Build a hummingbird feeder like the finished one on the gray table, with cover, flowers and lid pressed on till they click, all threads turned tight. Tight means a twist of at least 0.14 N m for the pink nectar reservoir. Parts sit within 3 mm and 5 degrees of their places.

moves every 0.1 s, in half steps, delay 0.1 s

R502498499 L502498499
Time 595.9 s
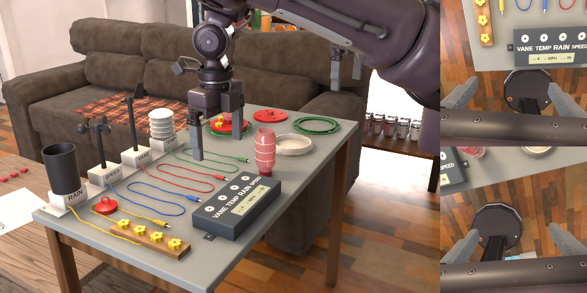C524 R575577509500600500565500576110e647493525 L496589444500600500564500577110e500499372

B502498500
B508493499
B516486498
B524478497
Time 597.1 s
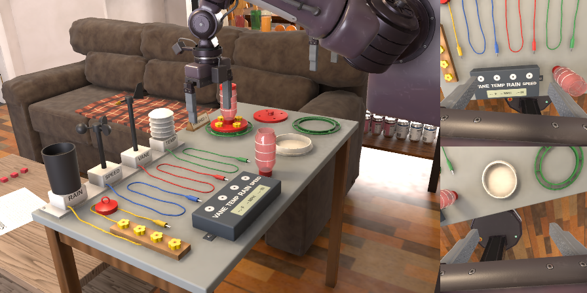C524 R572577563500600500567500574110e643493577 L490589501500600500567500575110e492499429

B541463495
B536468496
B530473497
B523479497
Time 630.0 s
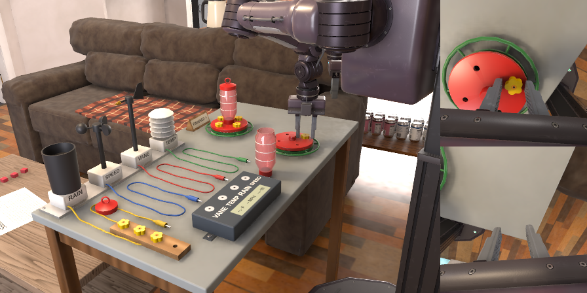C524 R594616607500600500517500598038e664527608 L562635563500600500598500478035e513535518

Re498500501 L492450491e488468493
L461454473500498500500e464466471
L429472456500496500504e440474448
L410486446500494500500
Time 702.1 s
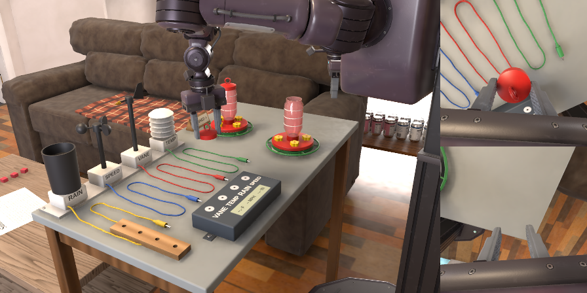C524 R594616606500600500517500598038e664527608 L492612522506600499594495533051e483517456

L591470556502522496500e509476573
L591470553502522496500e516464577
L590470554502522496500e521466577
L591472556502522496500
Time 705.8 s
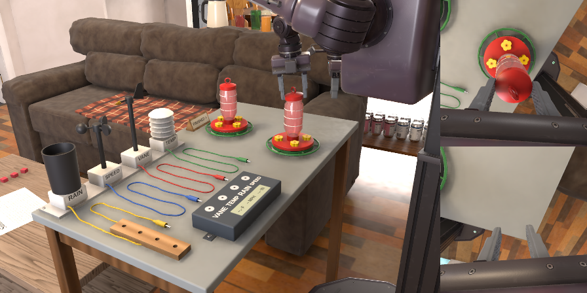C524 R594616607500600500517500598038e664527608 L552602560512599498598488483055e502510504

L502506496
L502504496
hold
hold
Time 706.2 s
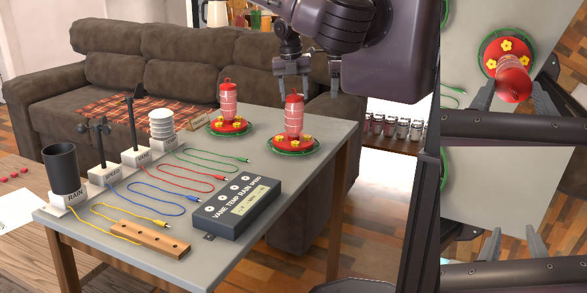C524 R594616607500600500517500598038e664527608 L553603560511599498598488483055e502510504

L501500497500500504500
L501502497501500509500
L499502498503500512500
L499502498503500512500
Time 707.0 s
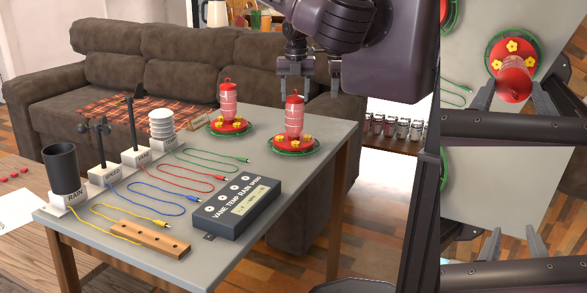C524 R594616606500600500517500598038e664527608 L552604560500600500598500483055e506508508

L501520497
L501524497
L499524498
L498522497
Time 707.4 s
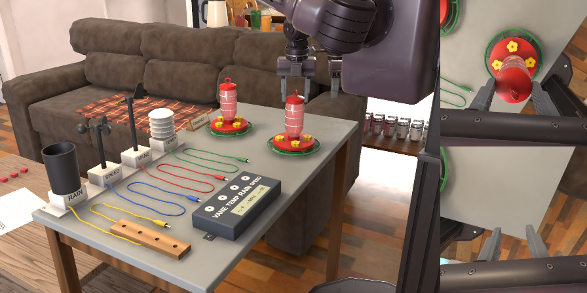C524 R594616606500600500517500598038e664527608 L553604560500600501599500483055e506509508

L498514497
L500506496e504496502
L500498496
L501492497
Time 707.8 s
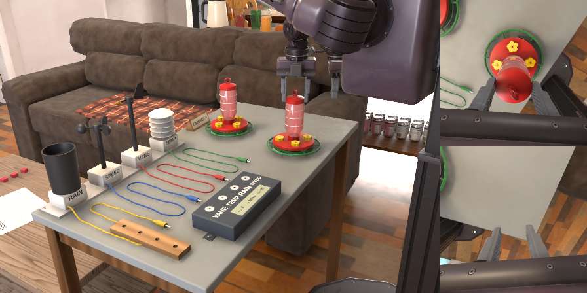C524 R594616607500600500517500598038e664527609 L553604560500600501598500483055e506508508

L501490497
hold
L500496496500500500500
hold
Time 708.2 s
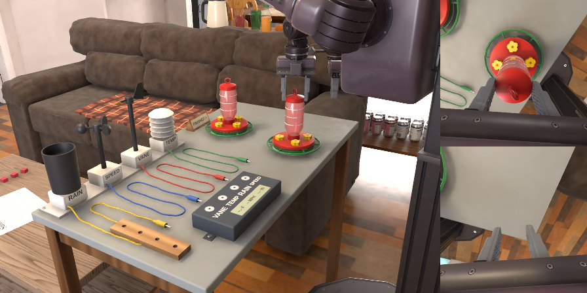C524 R594616607500600500517500598038e664527608 L553603560500600500598500483055e506507508

hold
L501496497
L501498497
L501502497
L501506497500500500515
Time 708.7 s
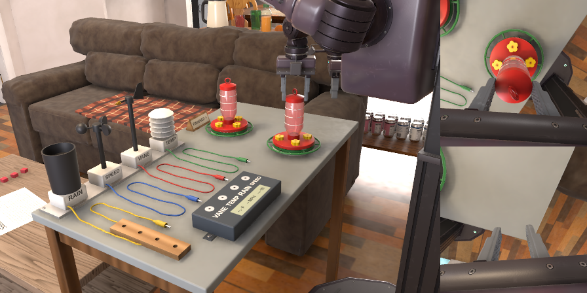C524 R594616607500600500517500598038e664527608 L552603560500600500598500483055e506508508

hold
hold
hold
hold
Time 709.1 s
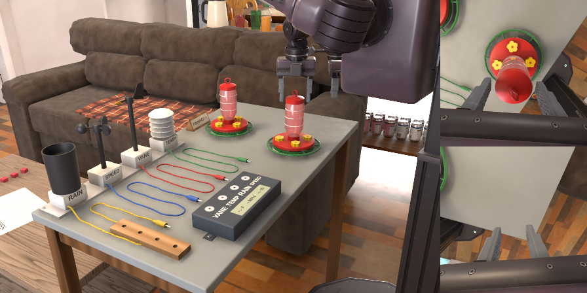C524 R594616607500600500517500598038e664527608 L552604560500600500598500483070e506508508

hold
L501476497
L501454494e507464488
L497438481e505444475
L496436460e494450461
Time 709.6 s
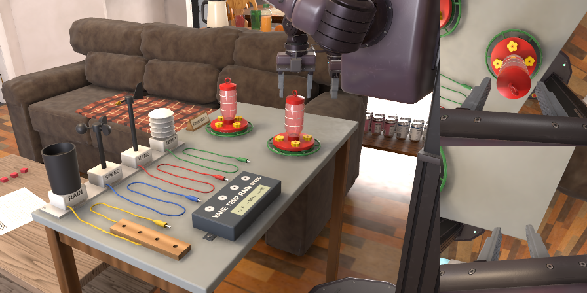C524 R594616607500600500517500598038e664527608 L552598559500600500598500483070e507501505

L491458434e475472450
L486486412
L485498410
L487500420
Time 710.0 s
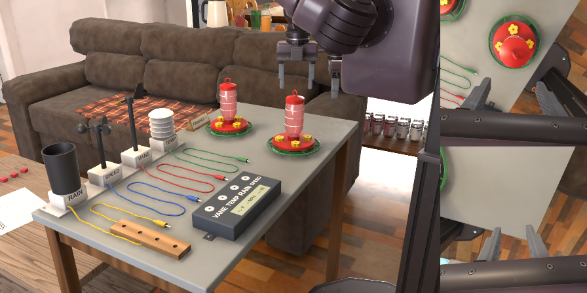C524 R594616606500600500517500598038e664527608 L550590544500600500598500483070e500497492

L491500442
L495500463
L499500479
hold
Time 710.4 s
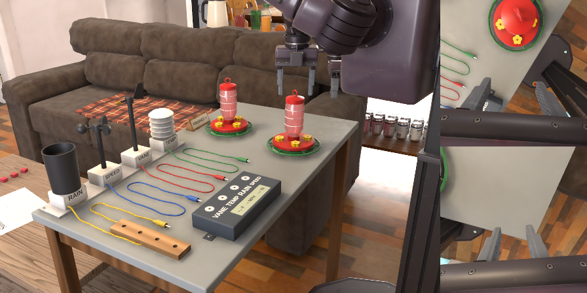C524 R594616606500600500517500598038e664527608 L548591533500600500598500483070e496498486

hold
L499498498
hold
hold
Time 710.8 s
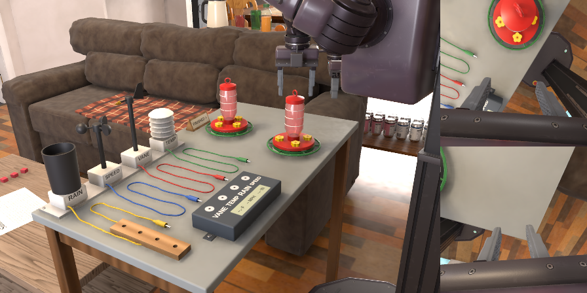C524 R594616607500600500517500598038e664527608 L548591533500600500598500483070e496498486

hold
hold
hold
hold
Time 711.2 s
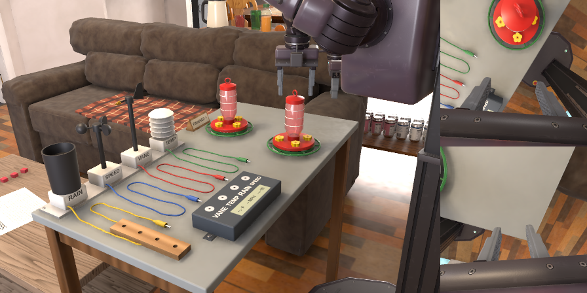C524 R594616607500600500517500598038e664527608 L548590533500600500598500483070e496498486

hold
hold
hold
hold
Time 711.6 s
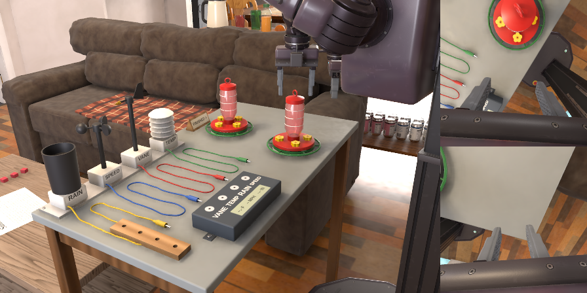C524 R594616607500600500517500598038e664527608 L548590533500600500598500483070e496498486

done
